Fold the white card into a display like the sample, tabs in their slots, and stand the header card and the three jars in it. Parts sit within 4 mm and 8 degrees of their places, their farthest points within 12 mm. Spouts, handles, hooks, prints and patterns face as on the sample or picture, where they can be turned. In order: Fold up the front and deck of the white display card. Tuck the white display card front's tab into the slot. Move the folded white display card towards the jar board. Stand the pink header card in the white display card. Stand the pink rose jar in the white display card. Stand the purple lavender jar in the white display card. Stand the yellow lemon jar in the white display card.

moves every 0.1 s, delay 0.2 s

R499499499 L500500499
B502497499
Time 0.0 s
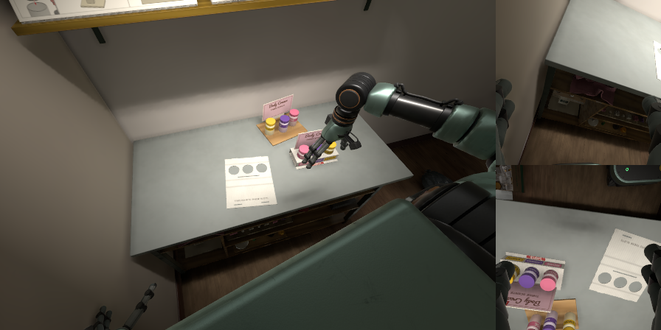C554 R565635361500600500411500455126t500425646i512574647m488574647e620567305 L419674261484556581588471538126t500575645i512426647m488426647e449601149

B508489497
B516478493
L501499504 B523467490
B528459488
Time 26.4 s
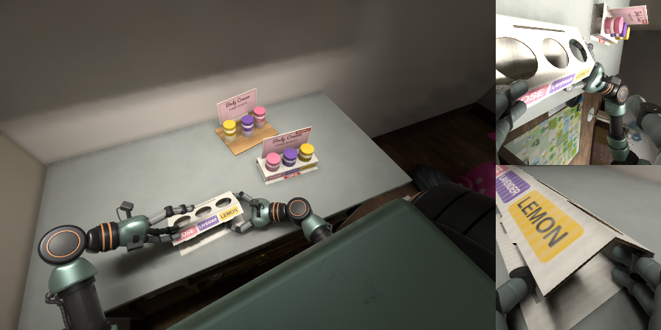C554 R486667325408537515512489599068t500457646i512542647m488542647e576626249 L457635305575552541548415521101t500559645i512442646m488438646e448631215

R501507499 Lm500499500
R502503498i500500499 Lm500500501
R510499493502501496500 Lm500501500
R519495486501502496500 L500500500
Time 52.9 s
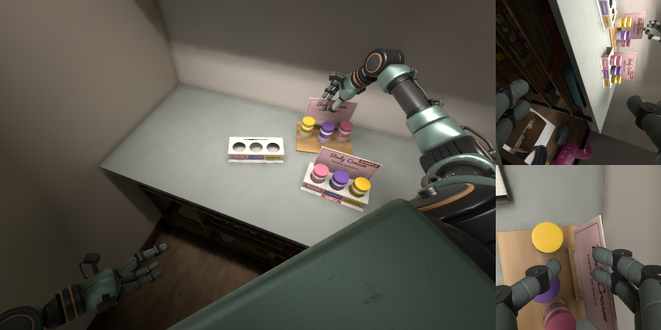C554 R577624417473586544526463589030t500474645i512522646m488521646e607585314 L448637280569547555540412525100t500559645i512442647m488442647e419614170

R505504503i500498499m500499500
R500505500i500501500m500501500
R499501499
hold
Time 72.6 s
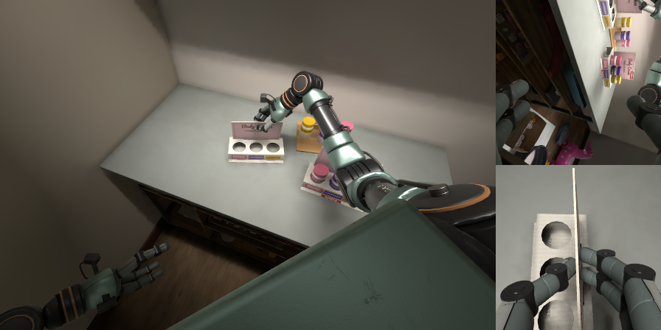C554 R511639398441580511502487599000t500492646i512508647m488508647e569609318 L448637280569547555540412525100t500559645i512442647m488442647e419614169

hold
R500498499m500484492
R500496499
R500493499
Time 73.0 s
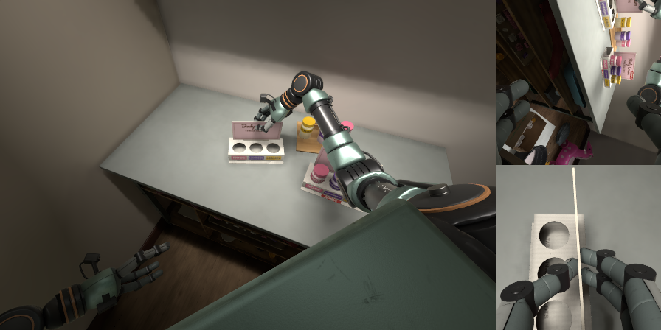C554 R511639398441580511502487599000t500494645i512507646m488507646e570609318 L448637280569547555540412525100t500559645i512442647m488442647e419614169

R500492502497500500500
R501492505494500500500
R501494506493500500500
R500495506493500500500
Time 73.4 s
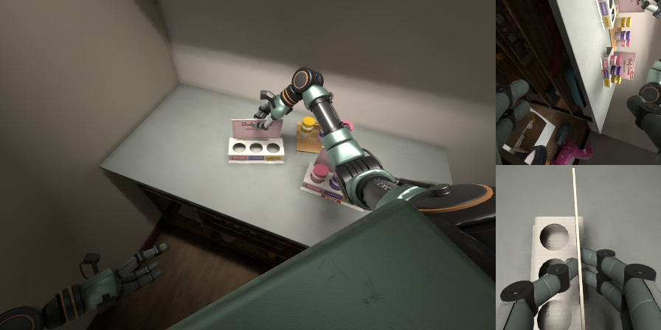C554 R511636399441580508502492600000t500494645i512507646m488507646e568607321 L448637280569547555540412525100t500559645i512442647m488442647e419614169

R500497504495500500500
R500497502497500500500
hold
hold
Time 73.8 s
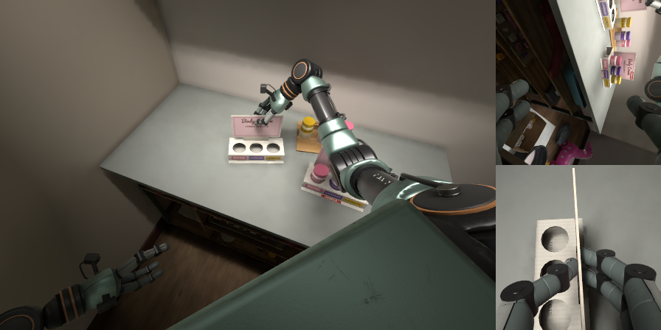C554 R511635401441581502502499600000t500494645i512507646m488507646e565604324 L448637280569547555540412525100t500559645i512442647m488442647e419614169

hold
hold
R501499500
R501500500
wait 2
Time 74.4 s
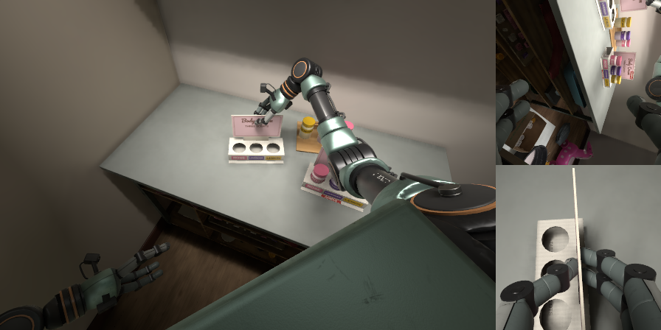C554 R511635402441581501502500600000t500494645i512507646m488507646e564603325 L448637280569547555540412525100t500559645i512442647m488442647e419614169

hold
R500501498
R500503498501500500500
R500505498502501500500
R500506498502501501500
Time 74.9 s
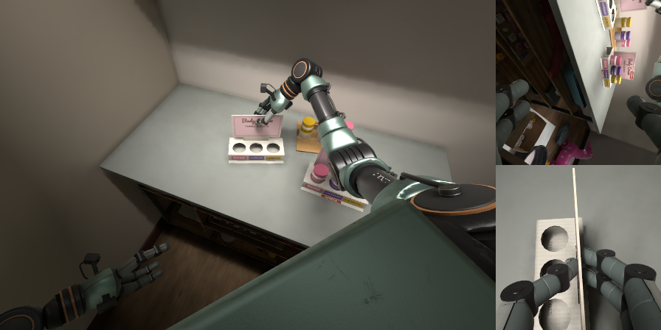C554 R511636402441581501502500600000t500494645i512507646m488507646e564603325 L448637280569547555540412525100t500559645i512442647m488442647e419614169

R500506498
R500503499
R500501499
hold
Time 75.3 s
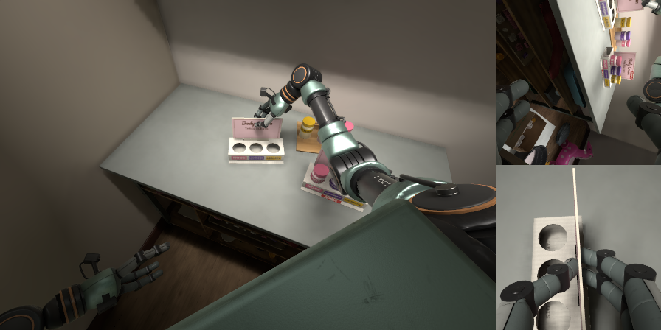C554 R511639401440580504503498600000t500494645i512507646m488507646e565605323 L448637280569547555540412525100t500559645i512442647m488442647e419614169

hold
Rt500510495i500492496m500492496
Rt500500499i500499500m500499500
R500498499t500498500i500501500m500501500
R501497499t500498500i500503500m500503500
R502493499t500497500i500504500m500504500
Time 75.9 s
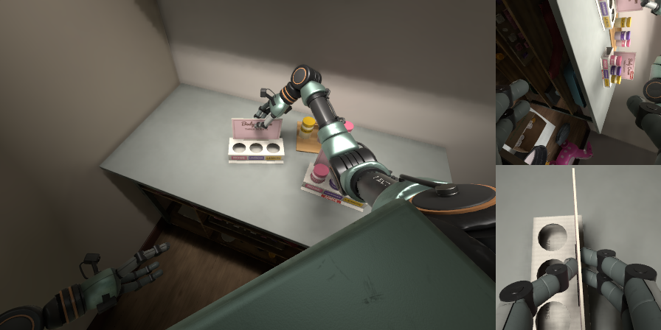C554 R511639401440580503503498600000t500492645i512508646m488508646e565605323 L448637280569547555540412525100t500559645i512442647m488442647e419614169

R503488499t500492500i500508500m500508500
R505480499t500484500i500515500m500515500
R508475498500499499500t500477500i500522500m500522500
R515474499501498496500t500478500i500522500m500522500
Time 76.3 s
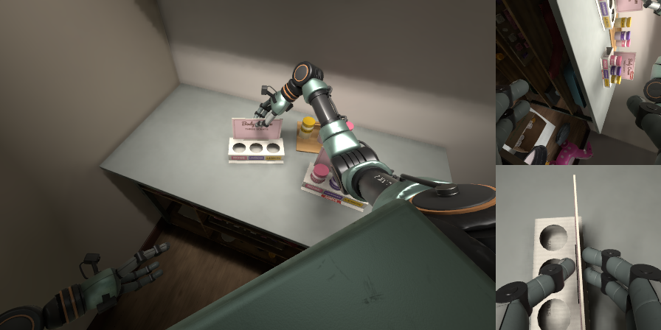C554 R512634401440580504503498600016t500483645i512516646m488516646e566604324 L448637280569547555540412525100t500559645i512442647m488442647e419614169

R524476500502497492500t500485500
R533487501503495488500
R539497502504493485500
R539503502504493484500
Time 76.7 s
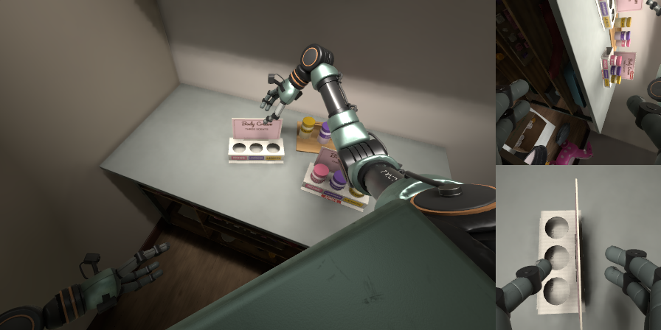C554 R522625402450587503497495600058t500462646i512537646m488537647e570600326 L448637280569547555540412525100t500559645i512442647m488442647e419614169

R539504502504493484500
R540503502504493484500
R540503501504493484500
R540504501504493483500
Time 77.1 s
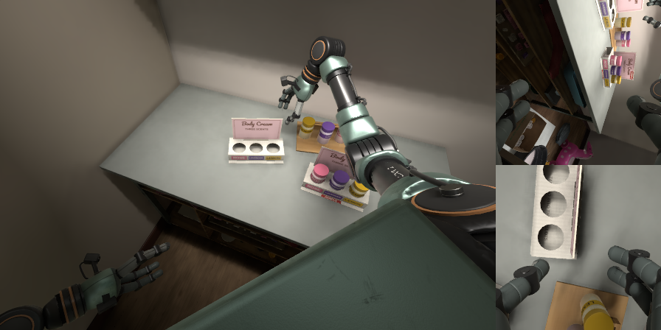C554 R540627403471596505485490598059t500461646i512538646m488538646e574597327 L448637280569547555540412525100t500559645i512442647m488442647e419614169

R539503502504493483500
R539503501504493483500
R539503501504493484500
R540504501504493484500
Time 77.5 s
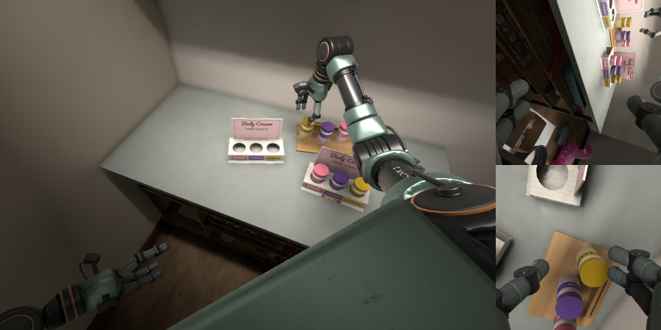C554 R558629404495600509472490595059t500461646i512538646m488538646e578597326 L448637280569547555540412525100t500559645i512442647m488442647e419614169

R541504501504493483500
R539504501504493484500
R539504502505493484500
R540504501505493483500
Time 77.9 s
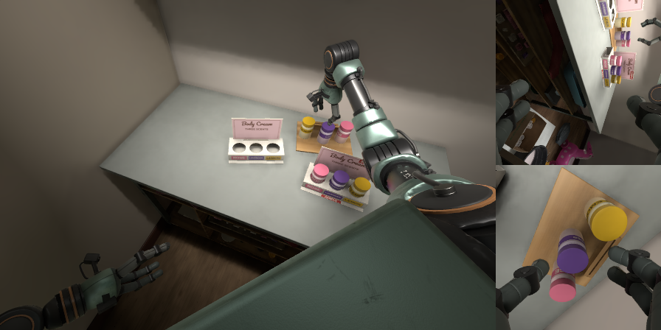C554 R576632405518597515459493591059t500461646i512538646m488538646e584597322 L448637280569547555540412525100t500559645i512442647m488442647e419614169

R538504501504493484500
R534504501503494486500
R527505500503495489500
R515506500502497494500
